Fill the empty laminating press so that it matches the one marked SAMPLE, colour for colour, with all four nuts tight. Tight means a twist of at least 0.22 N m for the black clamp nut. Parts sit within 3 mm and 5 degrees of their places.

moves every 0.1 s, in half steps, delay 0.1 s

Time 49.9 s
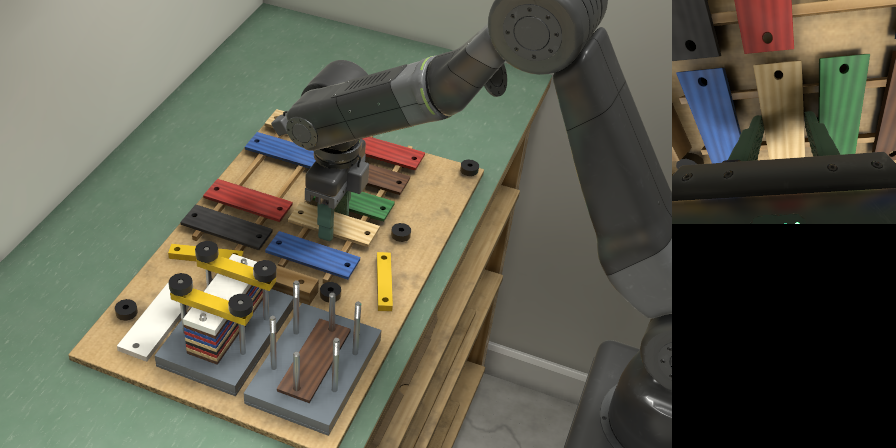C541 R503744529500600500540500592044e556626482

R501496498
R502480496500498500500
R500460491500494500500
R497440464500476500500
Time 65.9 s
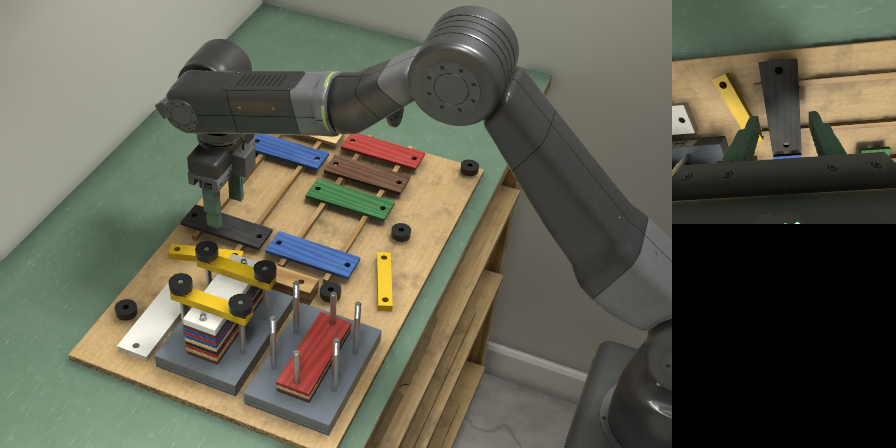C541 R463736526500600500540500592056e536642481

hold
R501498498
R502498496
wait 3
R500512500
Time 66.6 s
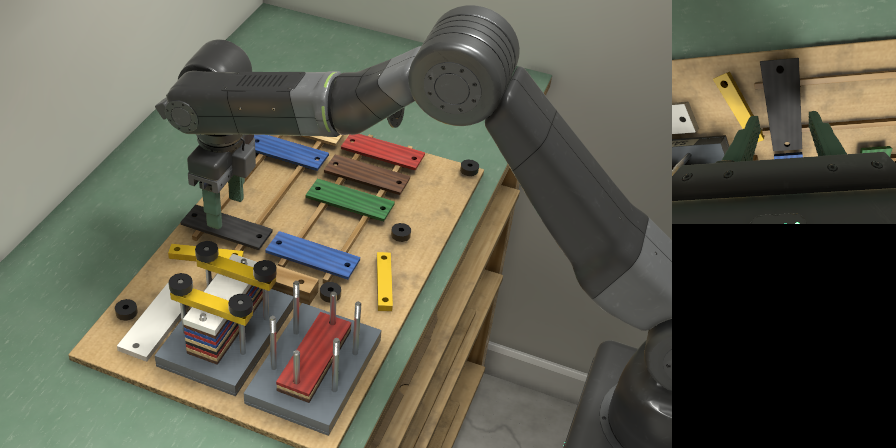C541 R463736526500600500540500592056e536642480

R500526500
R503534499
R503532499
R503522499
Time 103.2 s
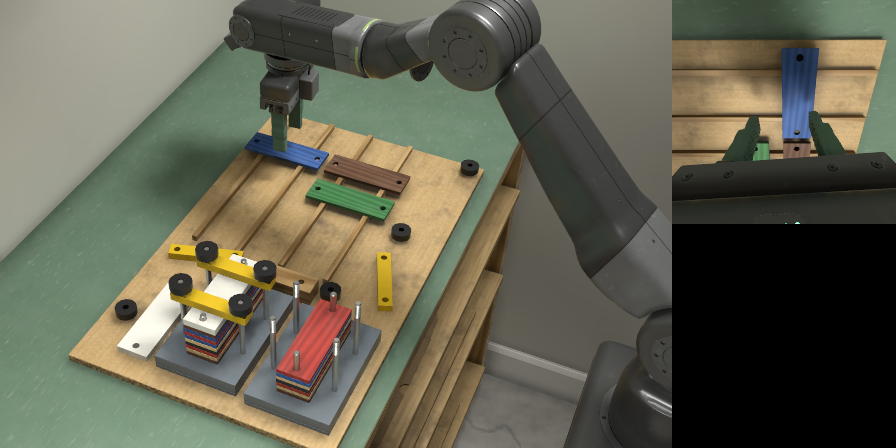C541 R484734570500600499537500593056e543649504

R498514517502508501500
hold
R501498498
hold
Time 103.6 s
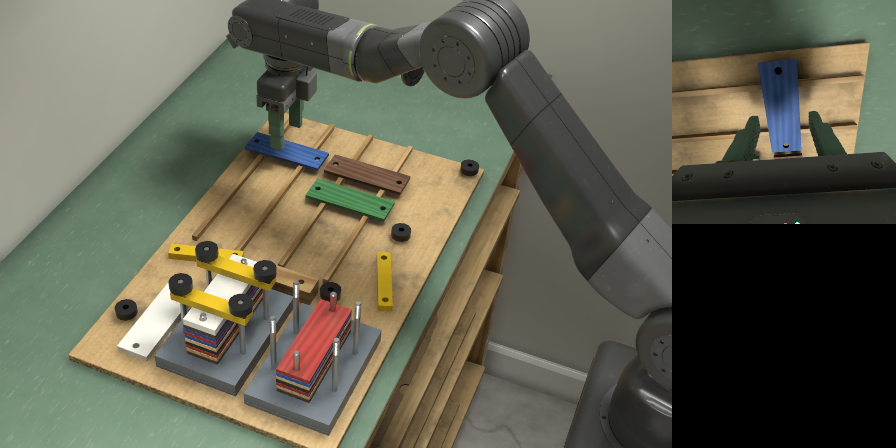C541 R484736573500600500540500592056e543651506

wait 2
R500498496
R501496494
R500496496
hold
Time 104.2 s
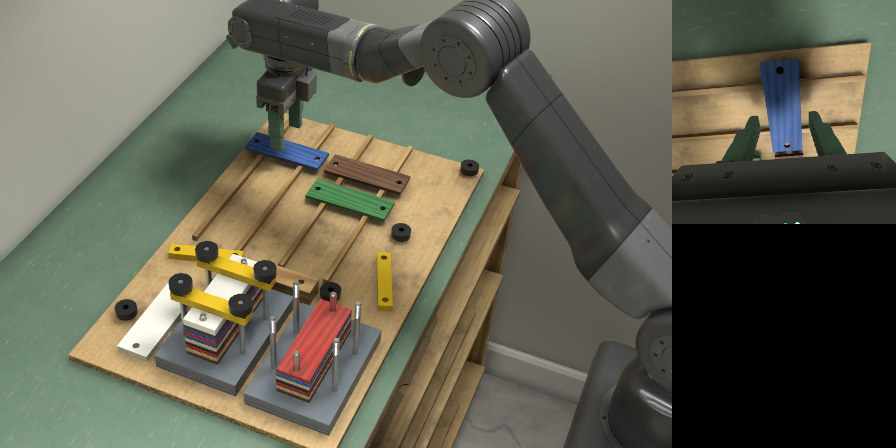C541 R484736572500600500540500592056e543651506

hold
hold
R502512496
R504526497
R503534499
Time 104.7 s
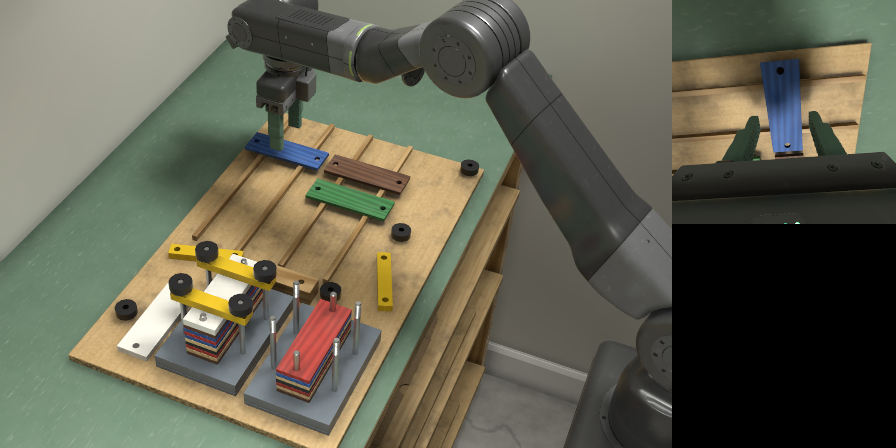C541 R484738572500600500540500592056e542651506

R500532500
R501524498
R502512496500500500477
R502502496
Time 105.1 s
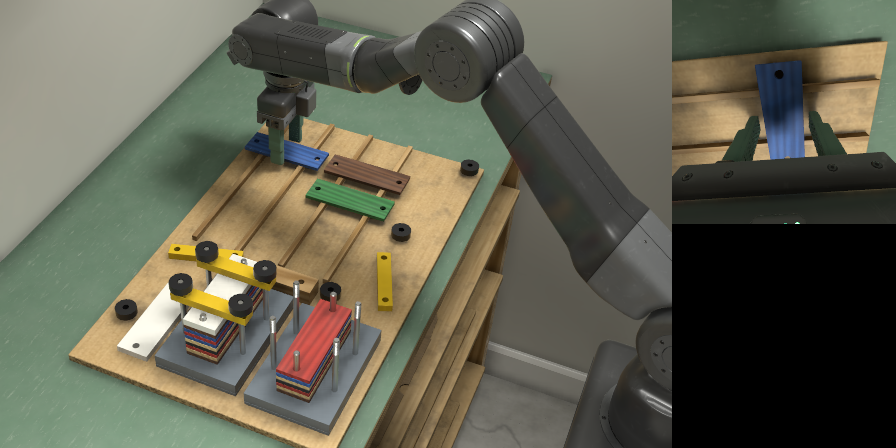C541 R484744573500600500540500592056e541653507

R501500498
hold
hold
hold
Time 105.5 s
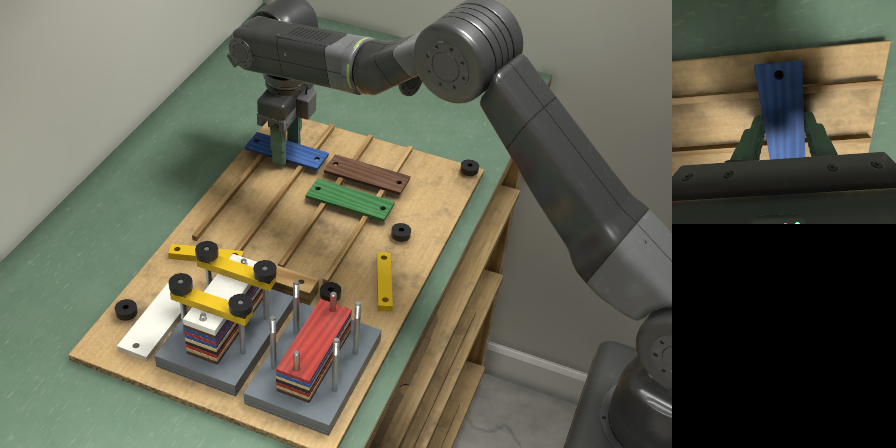C541 R484744572500600500540500592044e541653507

R501494498
R502478496
R502456488500496500500
R506432460500484500500
R509418425500472500500
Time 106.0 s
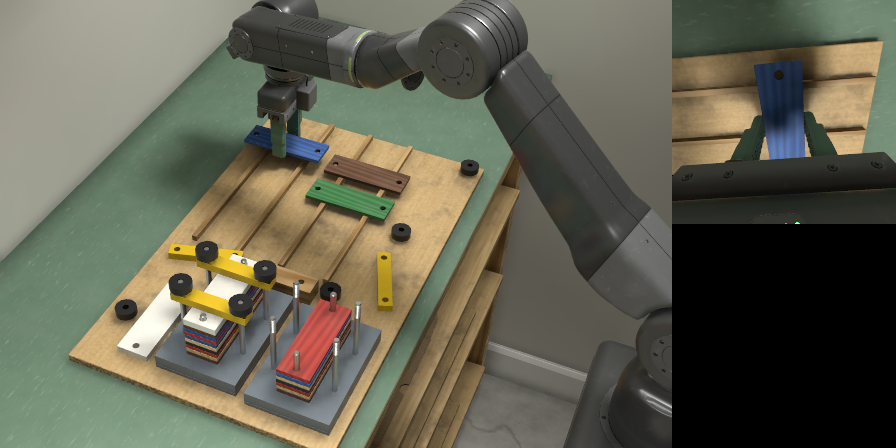C541 R484738571500600500538500593044e542651506

R514424396500460500500
R517442379500452500500
R516458372500448500500
R516466367498448499500
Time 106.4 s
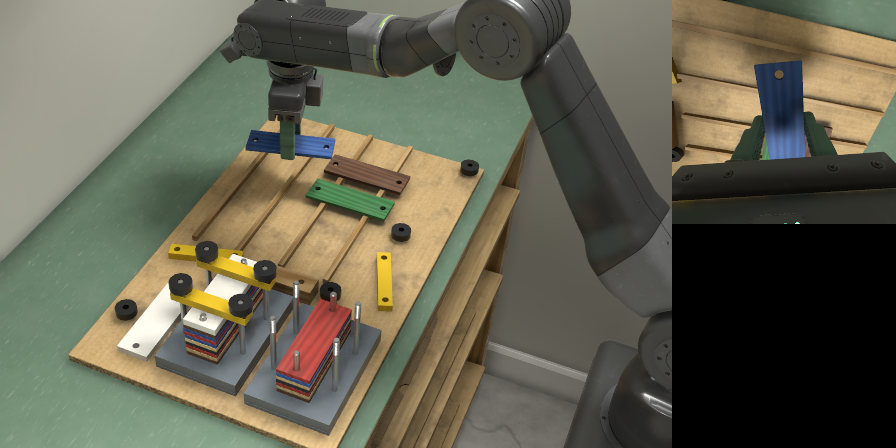C541 R487723545499600500503500600044e552631487

R517472366499448497500
R519476366500448500500
R518478368500446500500
R518478368498446499500
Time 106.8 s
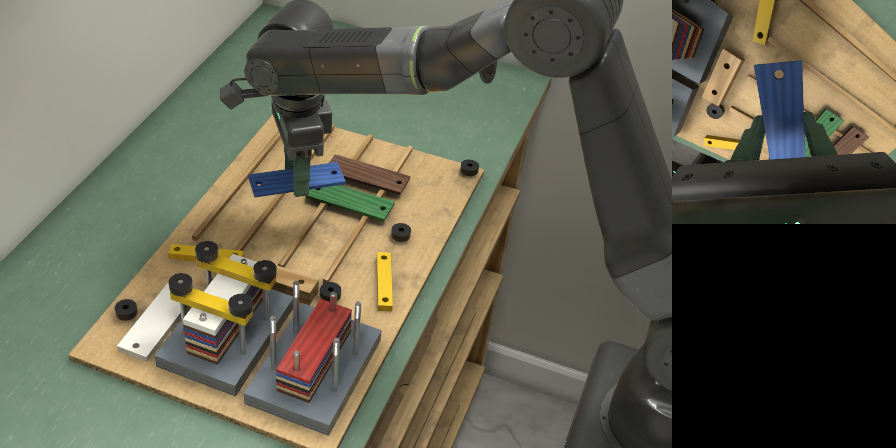C541 R490718517500600501464499593044e561620471

R516478367498446499500
R519478366498448499500
R519478366500448500500
R518478368500448500500
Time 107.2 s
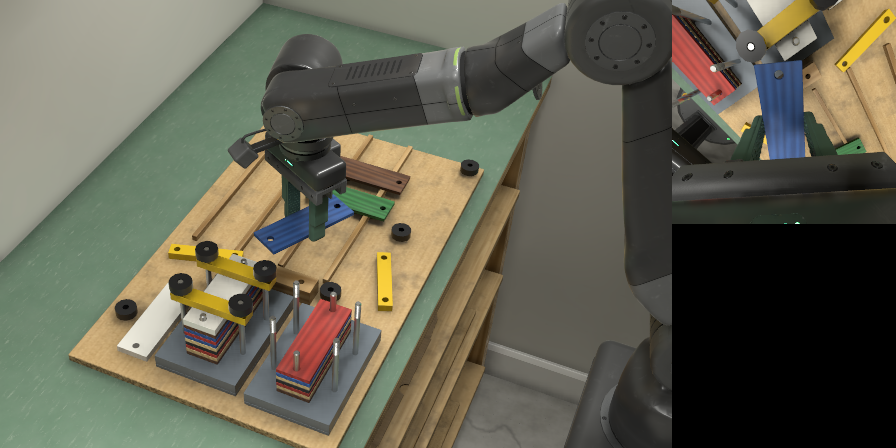C541 R494714489500600501431499573044e571614458

R517478370498448499500
R517482379498450499500
R513500407497462501500
R509520439497476501500
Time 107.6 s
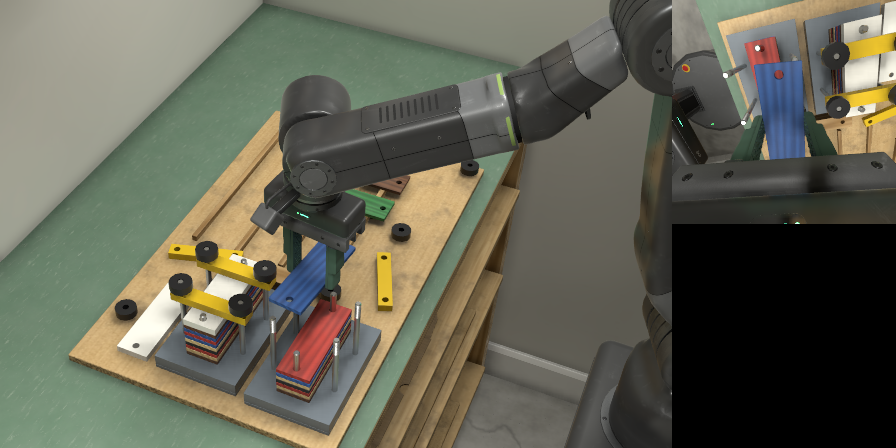C541 R497711464500600501411500545044e578611450

R505534471498488499500
R500536491
R500522500
hold
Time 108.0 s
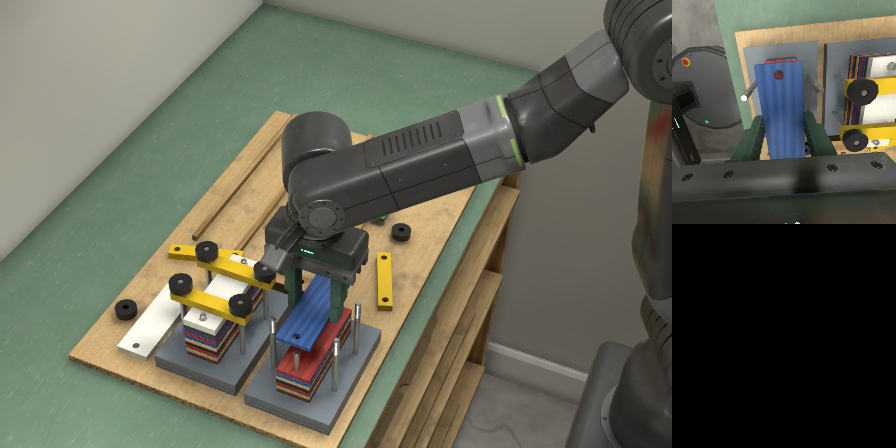C541 R497718460501600500408501540044e576612449

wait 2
R502500501
hold
R502506501
R502518501
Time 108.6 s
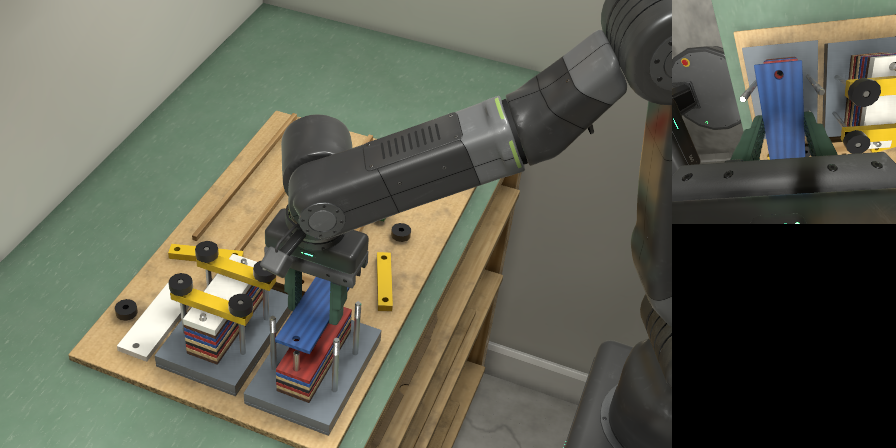C541 R497718460500600500408500540044e575612449

R502526501
R502524501
R502526501
R502532501
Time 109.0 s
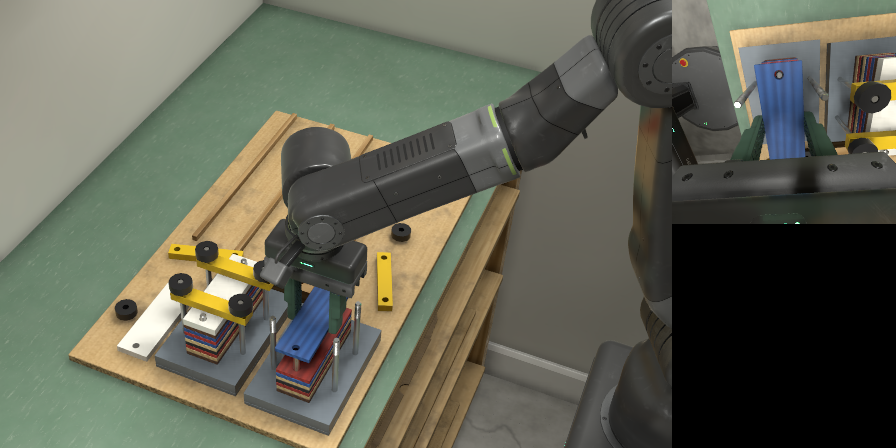C541 R497723460500600500408500540044e572613449

R502532501
R502524501
R503516499500500500512
hold
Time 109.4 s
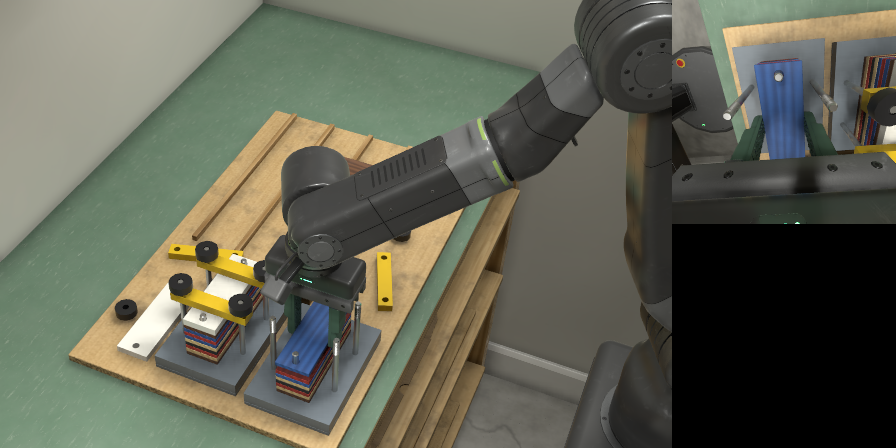C541 R497729460500600500408500540044e569614449

R502500501
hold
R502490501
R502478501
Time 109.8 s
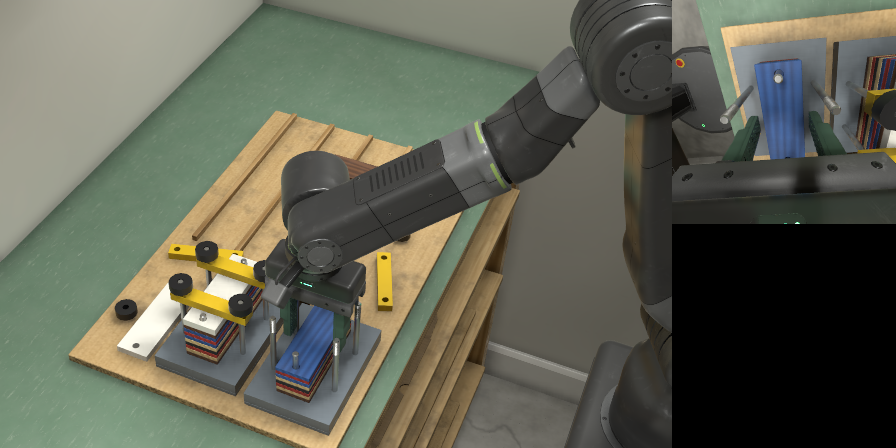C541 R497730460501600500408501540056e569614449

R503458499
R503436499
R502432501
R502448501
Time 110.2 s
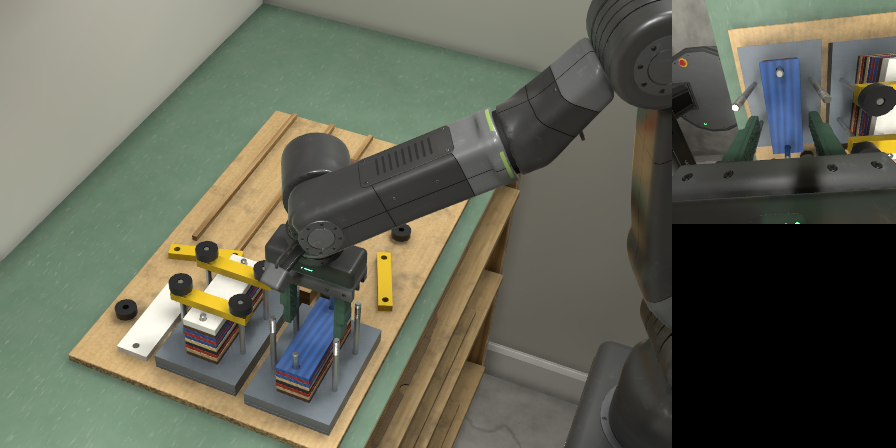C541 R497722460500600500408500540056e574613449

R502470501
R502486501
R502496501
hold
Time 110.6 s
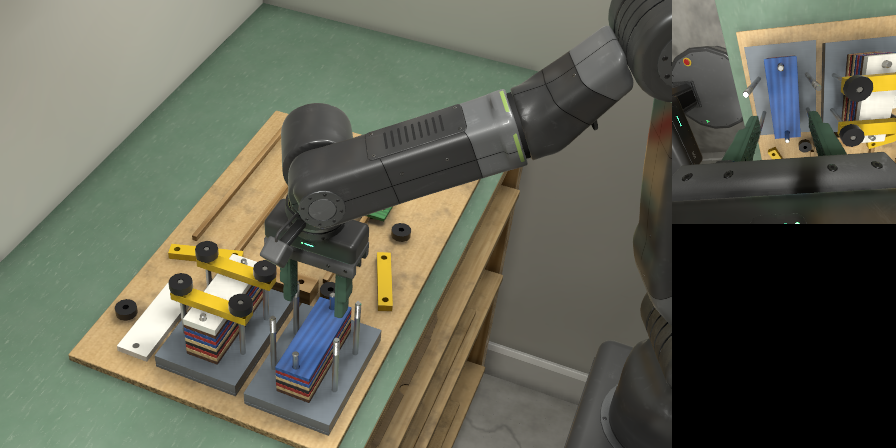C541 R497714460501600500408501540056e577611449

hold
hold
hold
R504500502
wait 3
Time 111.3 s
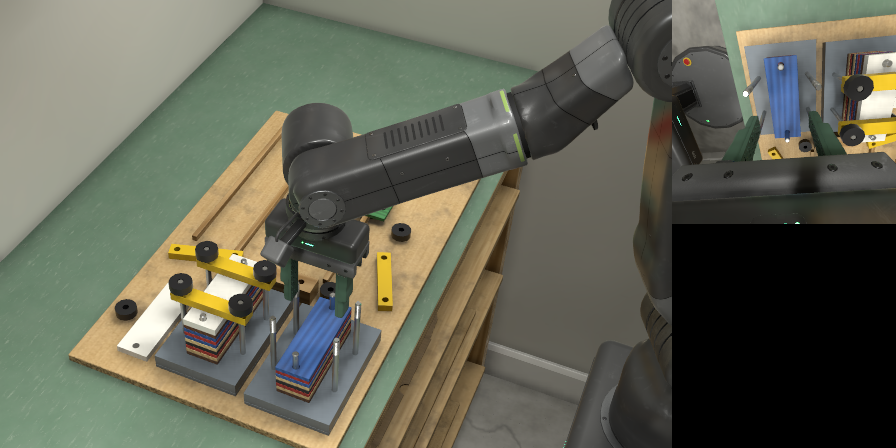C541 R497715461501600500408500540056e577611449

R505492516499506502500
R509490537499516502500
R515498572500532500500
R519512602501546498500
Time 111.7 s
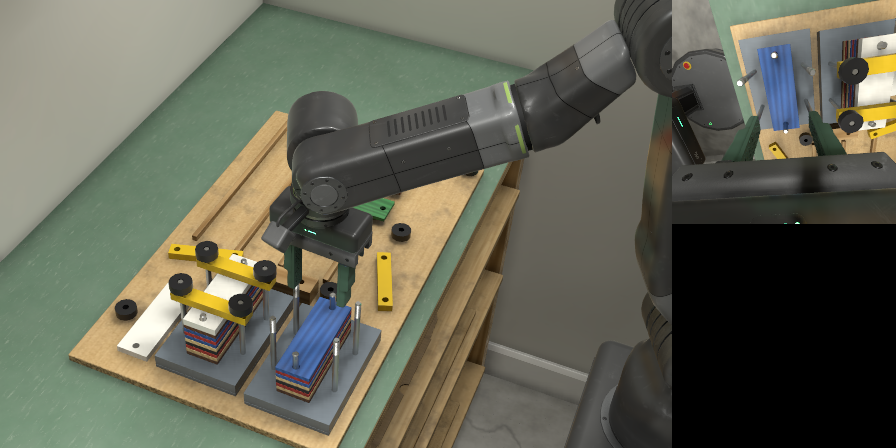C541 R499714468500600500414500551056e578611452

R523522620500554500500
R525524624502556501500
R527524625502558501500
R525526624500558500500
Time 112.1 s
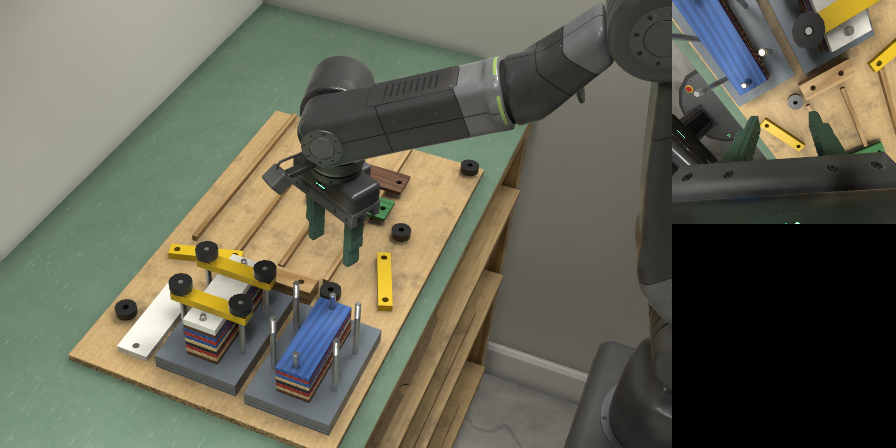C541 R503718491500600500437500578056e576612458

R524526625501558498500
R524526625503558499500
R524526625503558499500
R524526625502558501500
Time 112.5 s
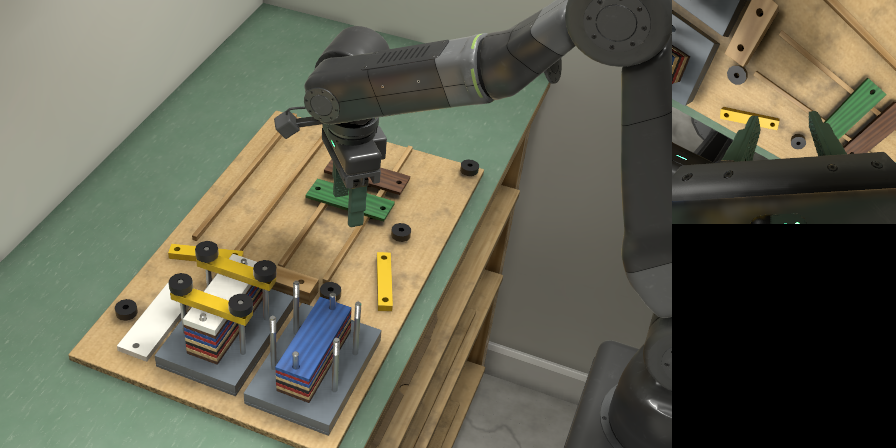C541 R508724517500600500475500597056e571615469

R524526625502558501500
R524526623500556500500
R524528618501554498500
R522530610503552499500
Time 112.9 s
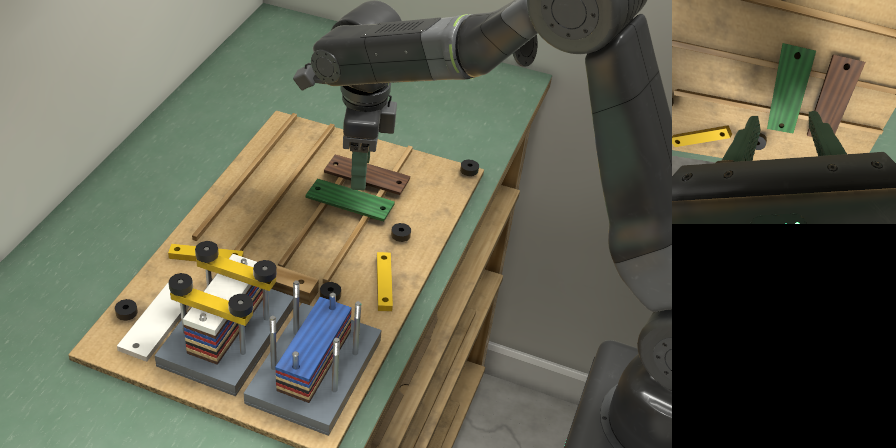C541 R513730544500600499517501599056e566621484

R517530578502538501500
R510526544502522501500
R505516516
hold
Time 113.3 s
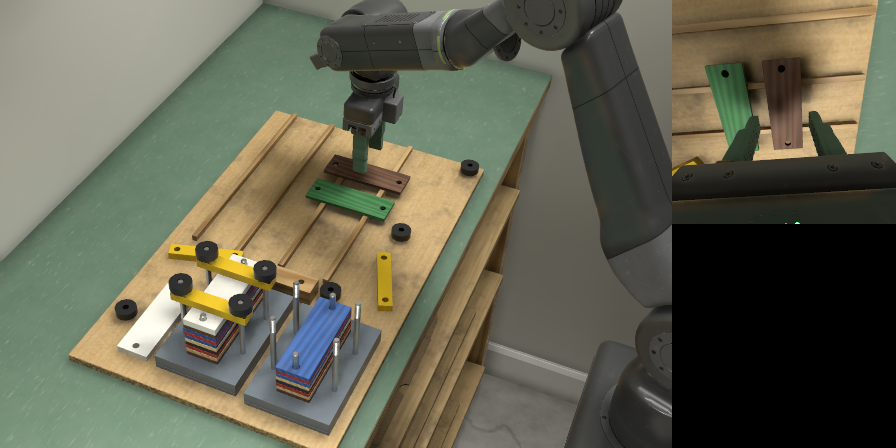C541 R516736559500600500540500592056e563628496

hold
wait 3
R499498497
hold
R499498497
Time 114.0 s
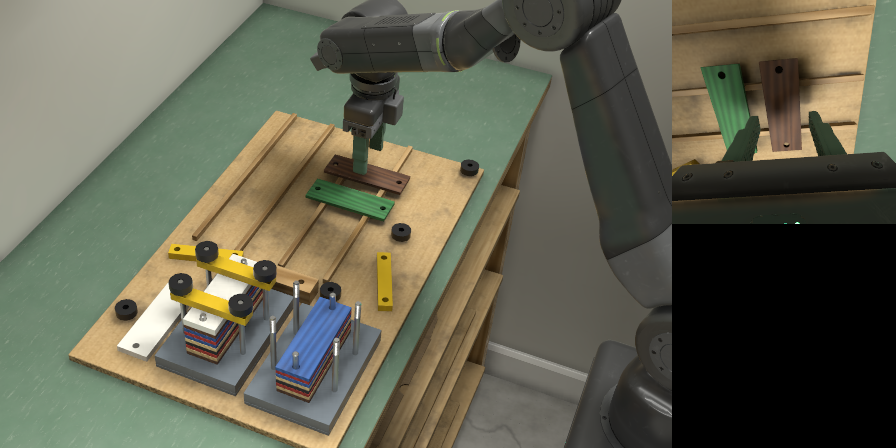C541 R516736559500600500540500592056e562628495

hold
hold
R502512496
R502526496
R501534498
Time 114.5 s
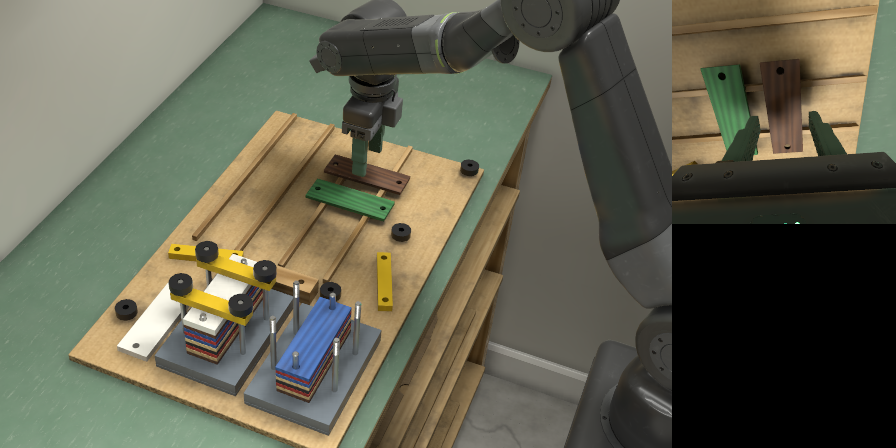C541 R516738559500600500540500592056e562628496

R500530500
R503522499
R503512499500500500477
R501504498
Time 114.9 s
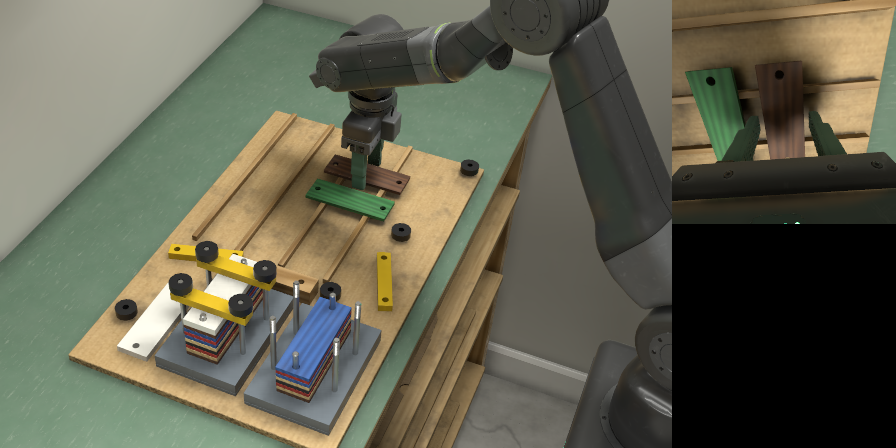C541 R516744559500600500540500592056e560631498

hold
hold
hold
hold
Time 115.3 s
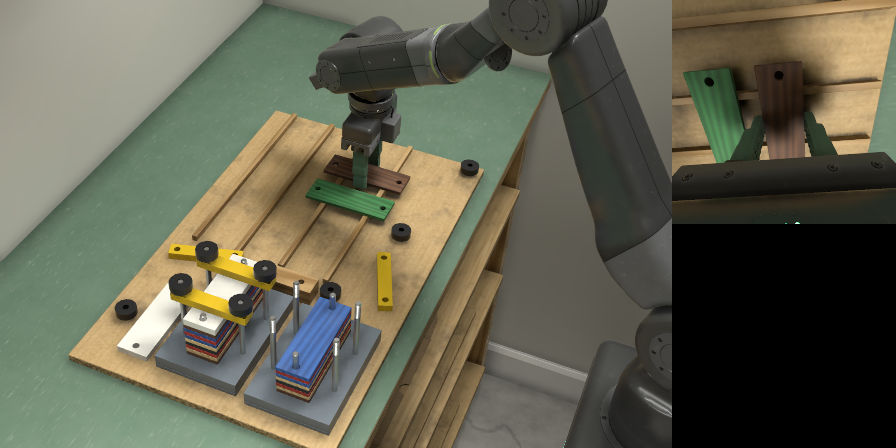C541 R516744559500600500540500592044e560631498

R501494498
R502478496
R500458491500498500500
R496434466500486500500
R489420437500472500500
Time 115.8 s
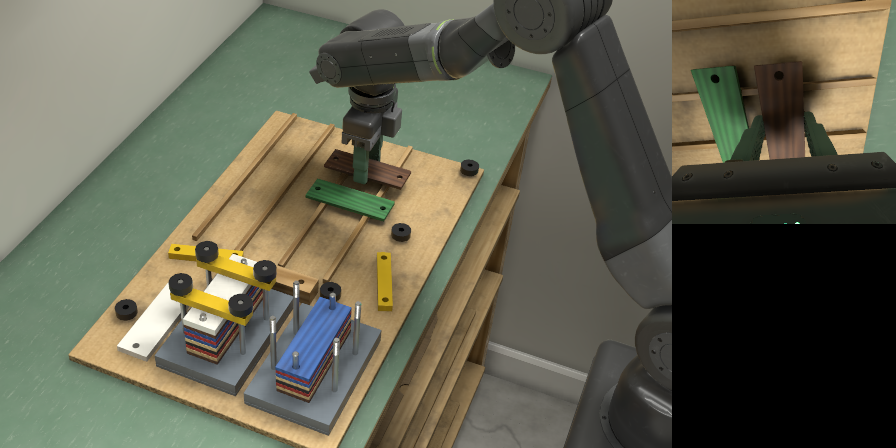C541 R516739558500600500538500592044e562627494

R484424409500460500500
R480438391500452500500
R478452383500448500500
R480460379498446499500
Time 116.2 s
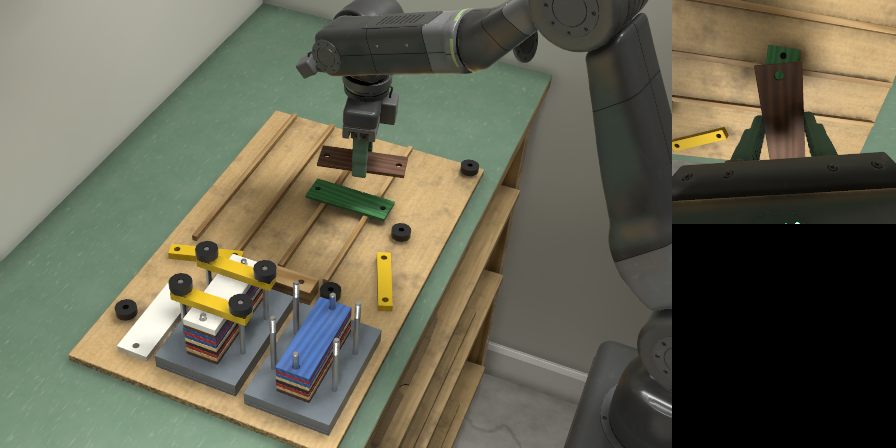C541 R512724538500600501508499600044e569618478

R479466377498444499500
R479470377500444500500
R479472377500444500500
R479472377498444499500
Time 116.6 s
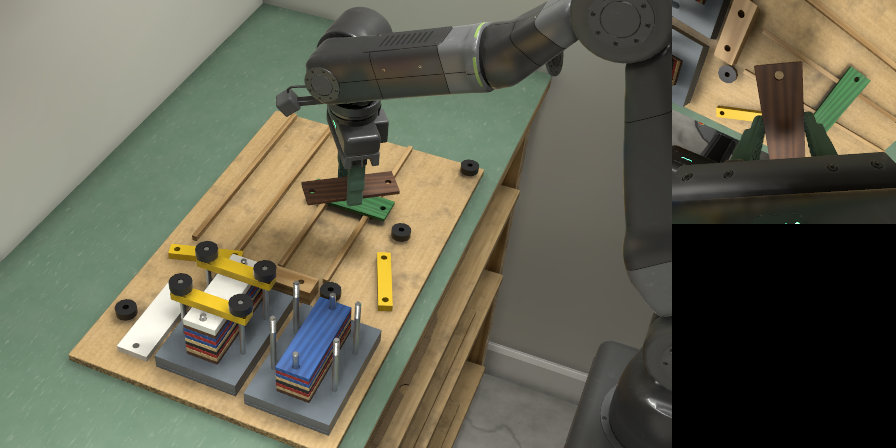C541 R507717512500600501468499595044e575613465

R477474376497444501500
R477476376497444501500
R477480376498444499500
R477486376500444500500
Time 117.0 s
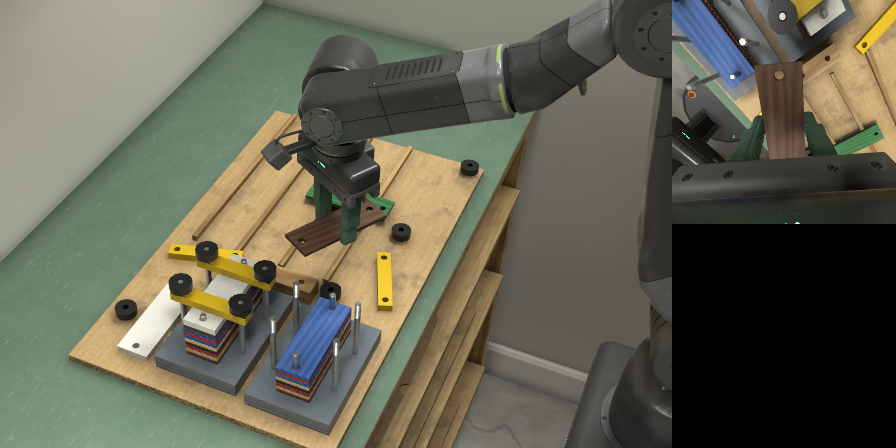C541 R502712489500600500436500577044e578611458

R479504381499446502500
R481522394497452501500
R486534431498468499500
R493538467498484499500
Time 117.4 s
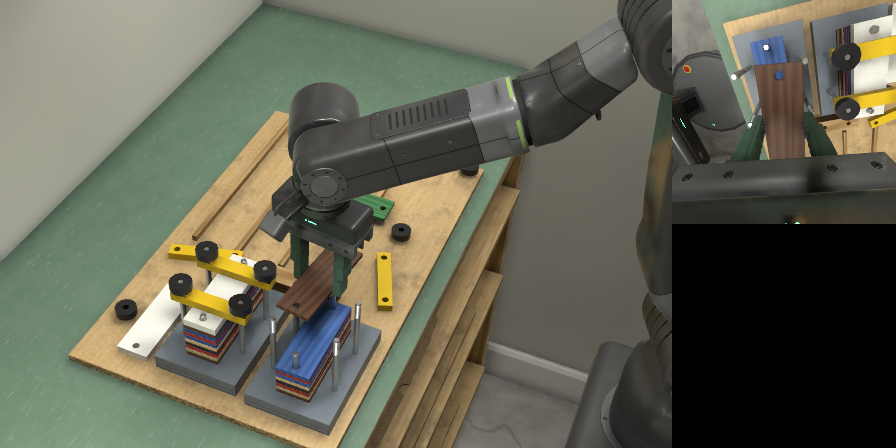C541 R497714462500600501410500544044e577611449

R499524490
hold
hold
hold
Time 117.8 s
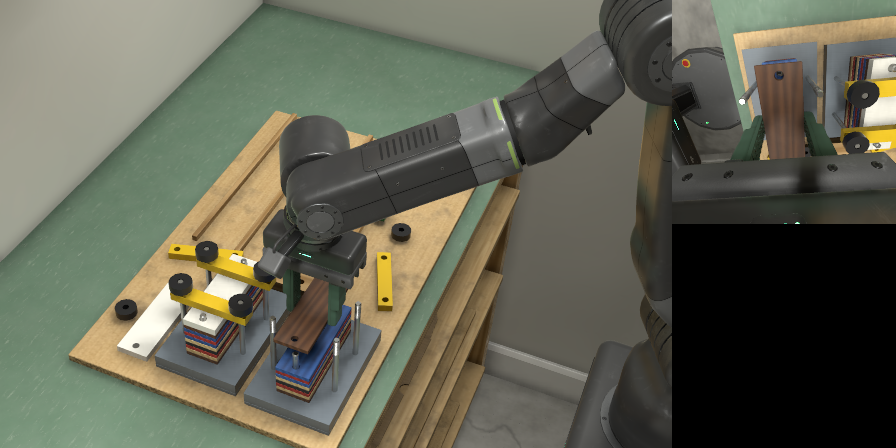C541 R497718460500600500409500541044e575612449

hold
R503500504
hold
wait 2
R502514501
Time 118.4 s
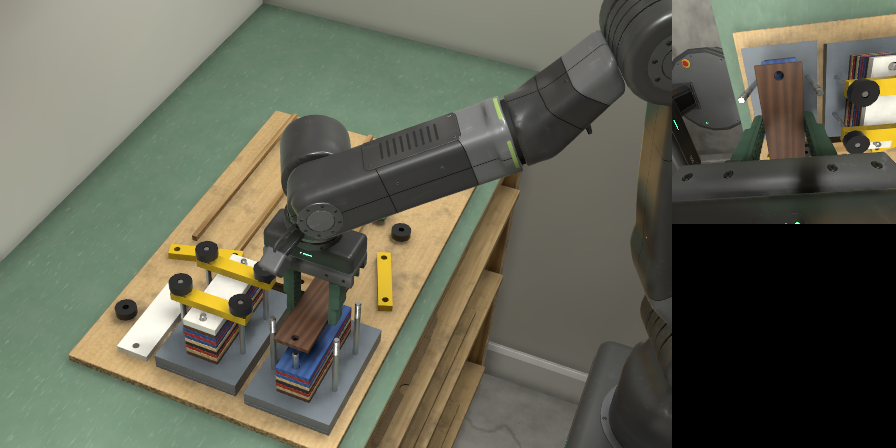C541 R497718460500600500409500541044e575612449

R502530501
R502536501
R502530501501498503500
R504528502
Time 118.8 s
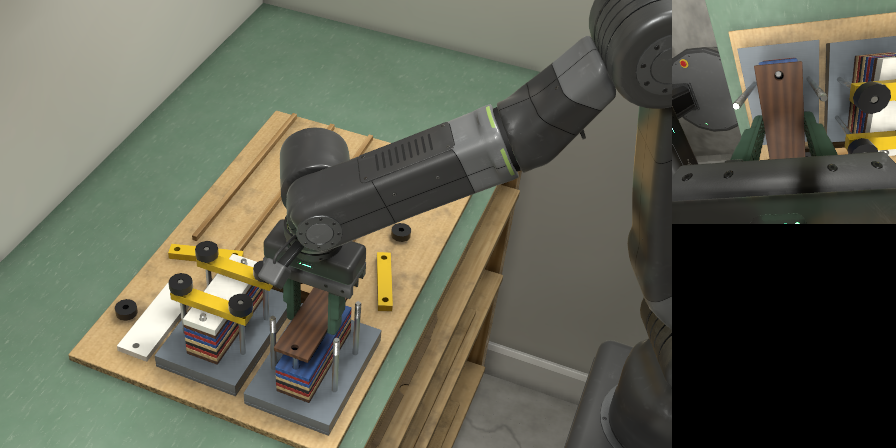C541 R497724460500600500409500541044e572613449

R505526503500498500512
R504516502
hold
hold
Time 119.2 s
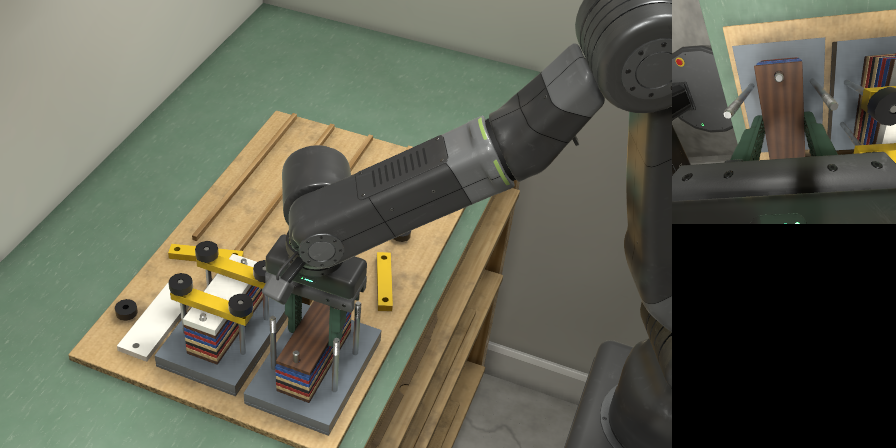C541 R497729461500600500408500539044e570614449

hold
hold
R502494501
R502472501
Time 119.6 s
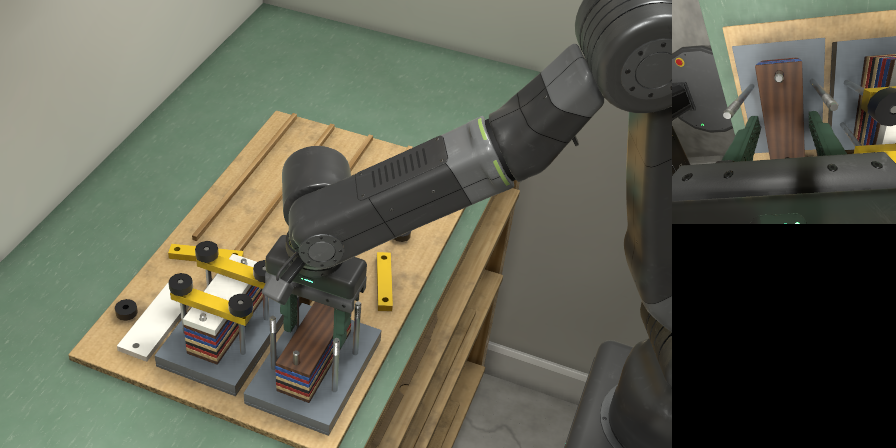C541 R497729461500600500408500540056e570614449

R502446501
R503432499
R503436499
R502460501
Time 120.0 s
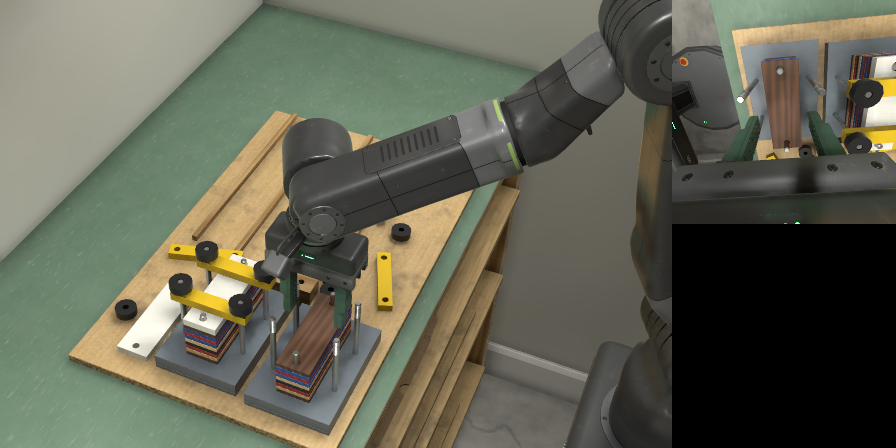C541 R497716460500600500408500540056e577611449

R502486501
hold
hold
R483498506500490500487
R459498516500476500500
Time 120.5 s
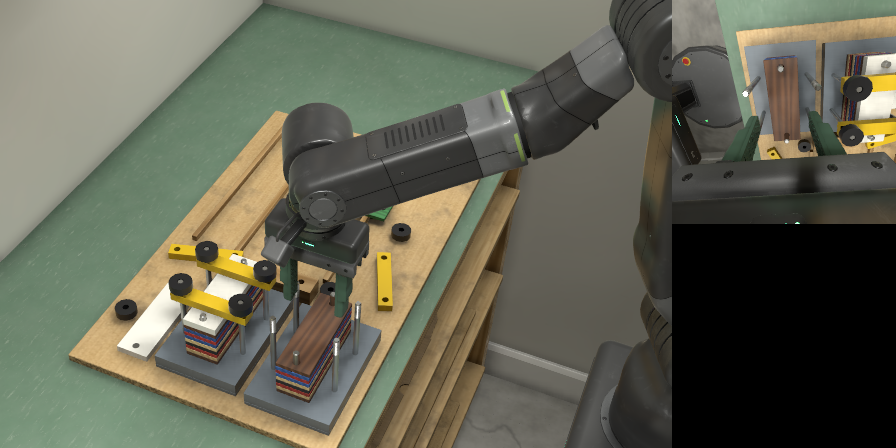C541 R497714461500600500408500539056e576612449

R425496529500456500500
R397494537500438500500
R378494543500430500500
R375494545499428502500
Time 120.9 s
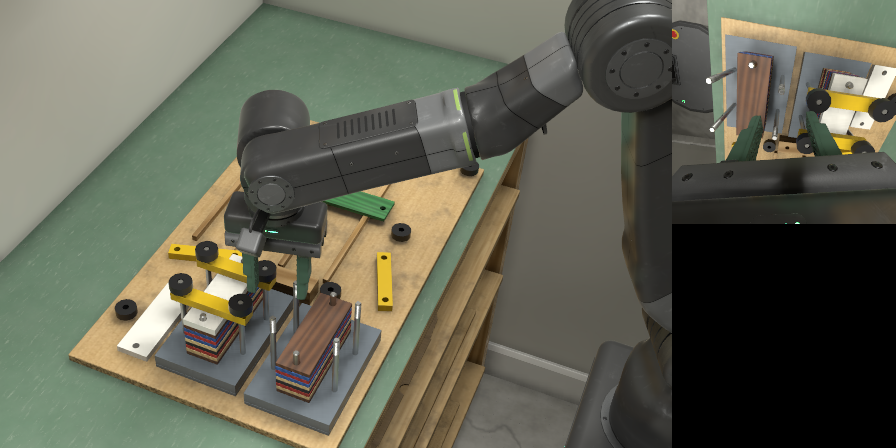C541 R479713467501600500400501504043e559619452

R374498547499426502500
R374504547501426503500
R379522545501428503500
R388542541499432502500
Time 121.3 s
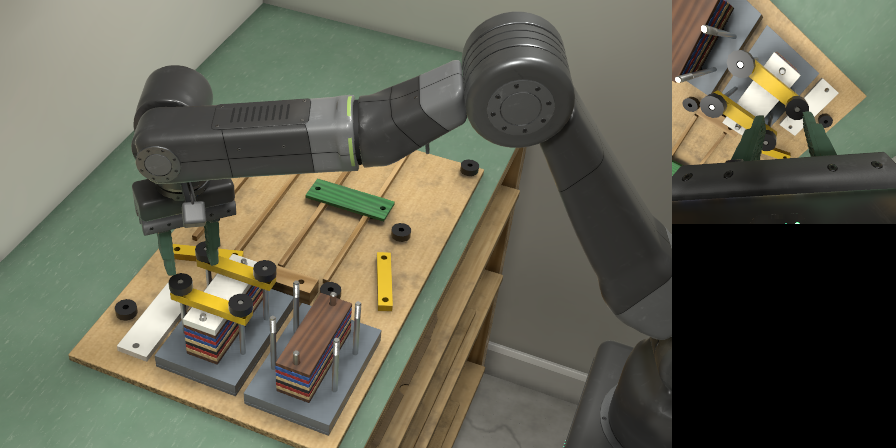C541 R455713476501600500409501458043e542631455

R408574534499444502500
R432594524501458503500
R464584512501476503500
R488558505
